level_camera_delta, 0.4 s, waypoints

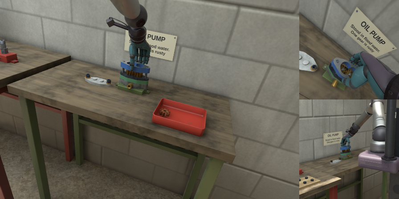R -27 274 802, -1 100 -1, 23 1 97, 51, tips 16 15 124, 20 81 125, 5 81 125, -13 79 122, -28 87 110. Base. Camera 389, 7 47 88, 99 -14 0

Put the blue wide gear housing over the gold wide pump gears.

R500507499500500500485t503549480i500470493m500484496r501494499l500500500 B500500500
